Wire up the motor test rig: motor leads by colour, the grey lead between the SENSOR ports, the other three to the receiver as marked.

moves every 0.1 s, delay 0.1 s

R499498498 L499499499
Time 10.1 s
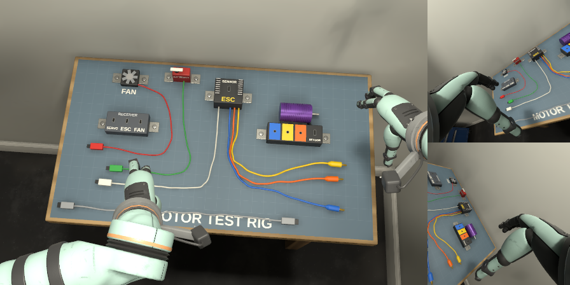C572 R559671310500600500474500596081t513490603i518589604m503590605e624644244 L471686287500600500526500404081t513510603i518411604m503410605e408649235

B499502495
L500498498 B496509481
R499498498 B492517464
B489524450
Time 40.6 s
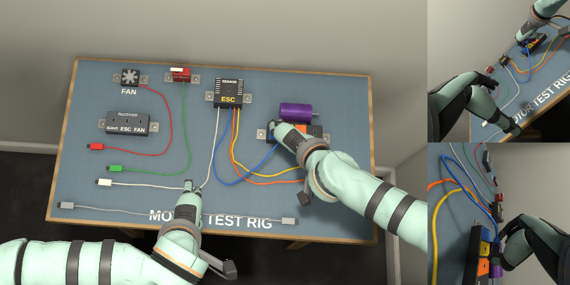C572 R535735333513587547424478562003t515527590i515548591m505536556e597675249 L487708283500600500496500400081t513510603i518411604m503410605e411660252

R501492499494510514500
R501492499494509514500
R501493500494509513500
R501492500494509513500
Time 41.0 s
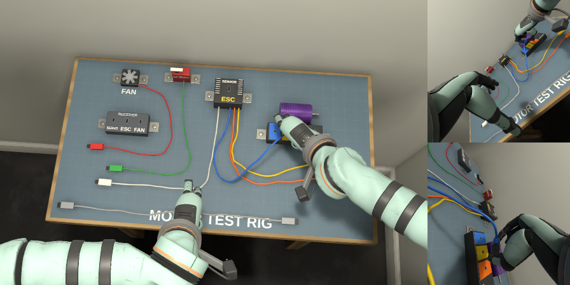C572 R535732333499593537440470574003t515527590i515548591m505536556e599677248 L487708283500600500496500400081t513510603i518411604m503410605e411660252

R501493500494509514500
R501493499494509514500
R501493499494509514500
R501493500494509514500
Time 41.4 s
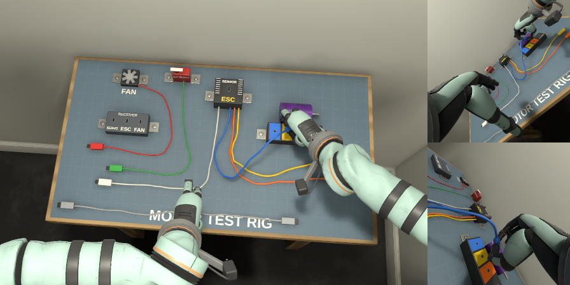C572 R535729333484594529458467585003t515527590i515548591m505536556e601678247 L487708283500600500496500400081t513510603i518411604m503410605e411660252

R501493500494509514500
R501493500494509513500
R500494500493509514500
R500498500494509514500
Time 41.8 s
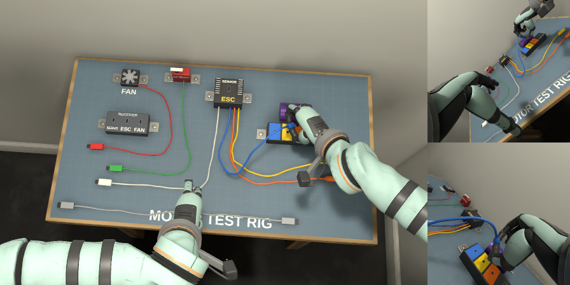C572 R535727333468592524478468592003t515527590i515548591m505536556e604681247 L487708283500600500496500400081t513510603i518411604m503410605e411660252

R500502500494510513500
R499504500494509513500
R499505499494509514500
R499505499494509514500
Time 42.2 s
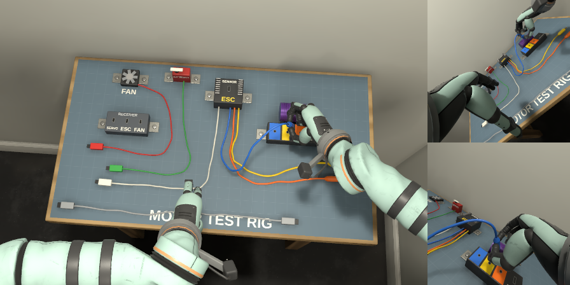C572 R535728334452585521498475597003t514527590i515548591m505536556e605684247 L487708283500600500496500400081t513510603i518411604m503410605e411660252

R499505499494509514500
R499505499494509514500
R499505499494509514500
R500505499494509514500e501510502
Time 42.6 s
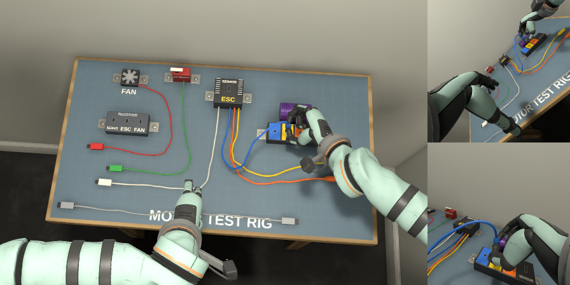C572 R534730334437575521516486598003t514527590i515548591m505536556e607689247 L487708283500600500496500400081t513510603i518411604m503410605e411660252

R500505499494509513500
R499502498496506507500
R499500498499502502500
hold
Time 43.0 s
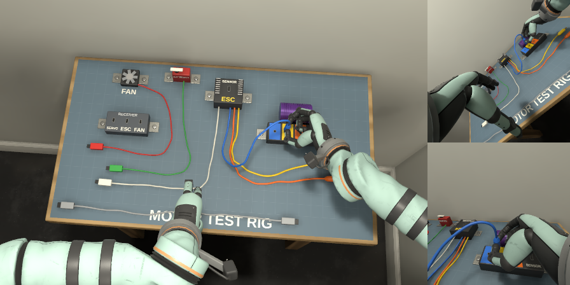C572 R534732334428565523529498596003t514527590i515548591m505536556e608693247 L487708283500600500496500400081t513510603i518411604m503410605e411659252

hold
R499498499
R496499500500500499500
R491500501500500498500
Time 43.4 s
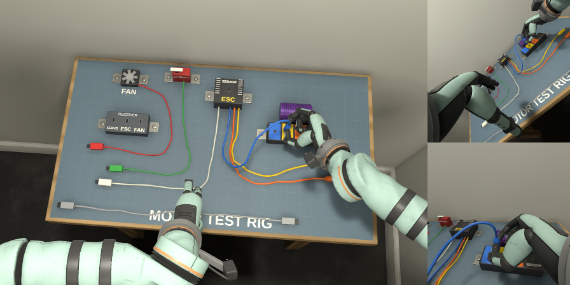C572 R534732334428565523529498596003t514527590i515548591m505536556e608693247 L487708283500600500496500400081t513510603i518411604m503410605e411659252

R488501502501500497500
R488502503501500496500
R490502502
R495502500
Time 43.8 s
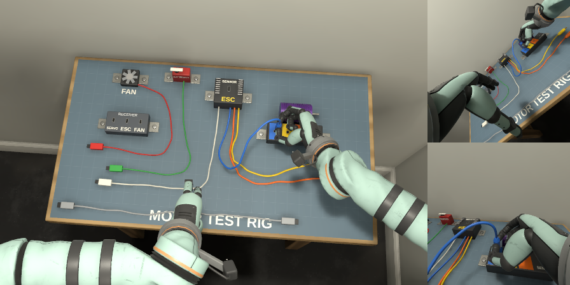C572 R529734335431568524529496596003t514527590i515548591m505536556e605693250 L487708283500600500496500400081t513510603i518411604m503410605e411659252

R499502499
R500502498
R500502498
R500502499
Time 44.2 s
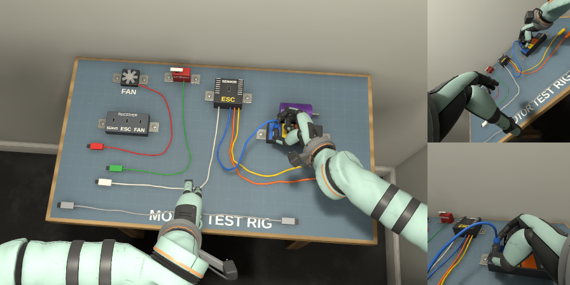C572 R529736335431568524529496596003t514527590i515548591m505536556e604694251 L487708283500600500496500400081t513510603i518411604m503410605e411659252

R499501499
R499501499
R500502499
R500503499
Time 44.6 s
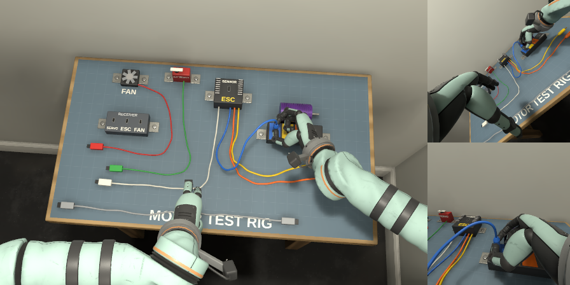C572 R529737336431568524529496596003t515527590i515548591m505536556e604695251 L487708283500600500496500400081t513510603i518411604m503410605e411659252

Rt501504499m500501499
Ri501496499
Rt501505498m500501498
Rt500506498i501495498
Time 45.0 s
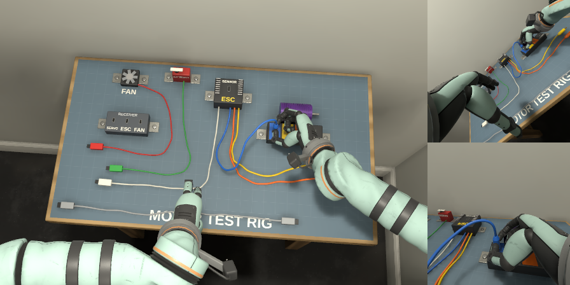C572 R529737336431568524529496596003t516527590i516547591m505537555e604696251 L487708283500600500496500400081t513510603i518411604m503410605e411659252

Rt500507497i501494497m500500498
Rt501512494i502489494m500500499
Rt501519489i503484488
R500501499502500499500t502520488i504482487
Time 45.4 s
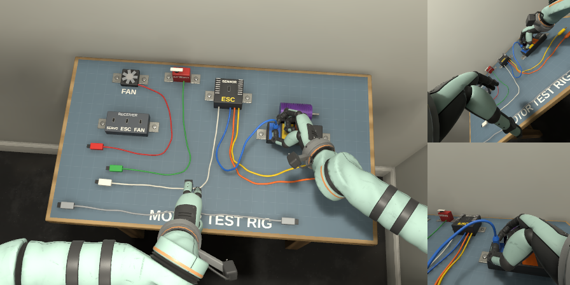C572 R529737336431568524529496596003t516527590i515547591m505538553e604696251 L487708283500600500496500400081t513510603i518411604m503410605e411659252

R499502499503500499500t502521488i504481487
R500502499504500499500
R500503499504500498500t501521487
R500504499504500498500
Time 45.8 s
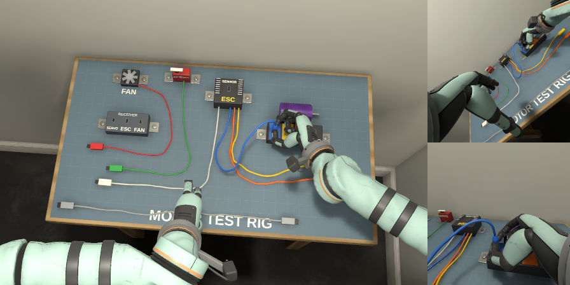C572 R529738335432568527529491595003t516527591i516547592m505538553e605697251 L487708283500600500496500400081t513510603i518411604m503410605e411659252

R499503499505500499500
R499504500504500499500
hold
hold
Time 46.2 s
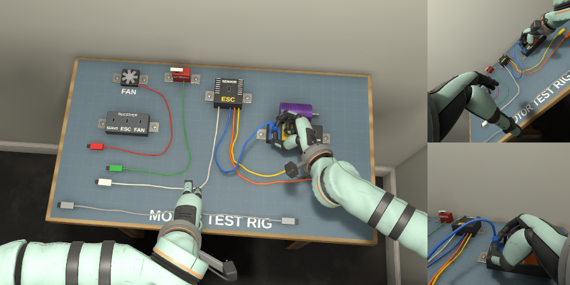C572 R529738335433568531528485595003t517527591i516547592m505538553e606700250 L487708283500600500496500400081t513510603i518411604m503410605e411660252

R501503501t501524484i505479483
R502504501t502526481i506477480
R501505501502501499500t502527480
R501505500504501498500
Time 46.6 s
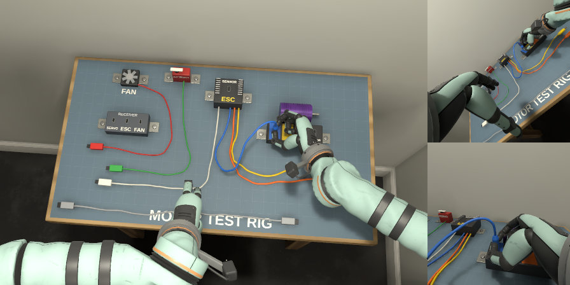C572 R529738336433568531529484595002t518527591i516546592m505538553e606700250 L487708283500600500496500400081t513510603i518411604m503410605e411660252

R501505499505500498500
R500506500504500499500
R500505500
R500504499501500500500
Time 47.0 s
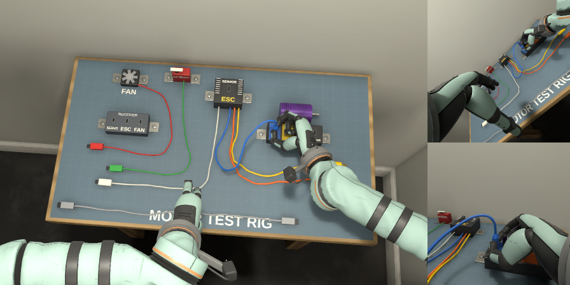C572 R529739336435567536528478593001t520528591i516546591m505538553e606703250 L487708283500600500496500400081t513510603i518411604m503410605e411660252

hold
hold
R501505499
R501506499t497526479i506477480
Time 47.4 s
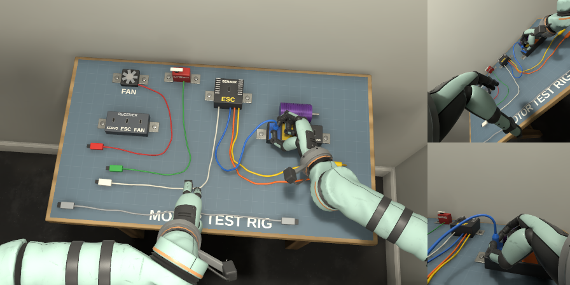C572 R529739336434566536528477593001t520528591i516546591m505538553e607703250 L487708283500600500496500400081t513510603i518411604m503410605e411660252

R501507499
R501508499
hold
R501506499e499508501
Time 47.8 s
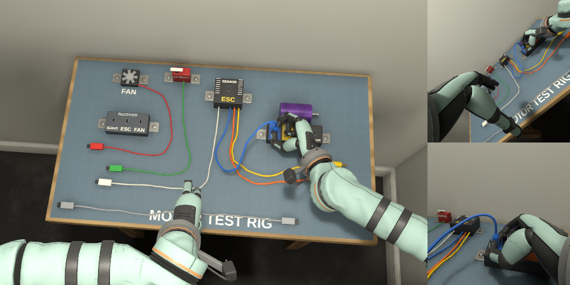C572 R529740336434566536528477593001t521529591i516547592m505538553e607704250 L487708283500600500496500400081t513510603i518411604m503410605e411660252

Re499508501
hold
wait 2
R500504500
R499501500
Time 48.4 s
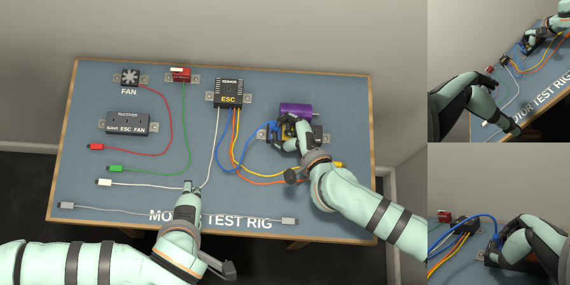C572 R529740336434566537528477593001t521529591i515547592m505538553e607705250 L487708283500600500496500400081t513510603i518411604m503410605e411659252

R499500500t496525479i506476479
R499499500t498521486i504481485
R499498500t498508496i502492496
Rt500499500i500501500
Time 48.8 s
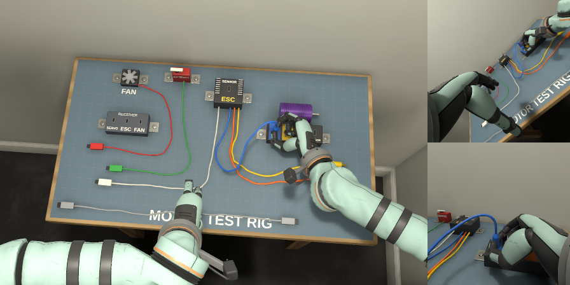C572 R529740336434566536528477593001t521529591i516546592m505538553e607705250 L487708283500600500496500400081t513510603i518411604m503410605e411659252

Rt500499500
Rt500498500i498502500
Rt500498500i499503500
Rt499495500i499507500m500500501
